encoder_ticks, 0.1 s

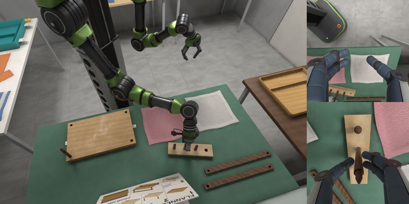R joints -14 21 73 143 79 71, 620 -155 898, 0 0 -100, -59 81 0, 17, tips 0 -17 146, 12 17 147, -12 17 146. L joints 6 -13 143 -24 -96 -151, 374 294 1068, 0 0 -100, 72 70 0, 36, tips 0 27 145, 12 -26 147, -12 -26 146. Torso joints 732. Base. Camera 722 -533 1773, -38 46 -80, 81 59 -4
1890,2282,2884,3670,2947,2850,17,0,-17,146,12,17,147,-12,17,146,2111,1906,3672,1776,954,325,36,0,27,145,12,-26,147,-12,-26,146,732,0,0,2048

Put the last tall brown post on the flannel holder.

1890,2282,2884,3670,2947,2850,7,0,-10,146,12,12,147,-12,12,147,2111,1906,3672,1776,955,326,36,0,27,145,12,-26,146,-12,-26,146,732,0,0,2048
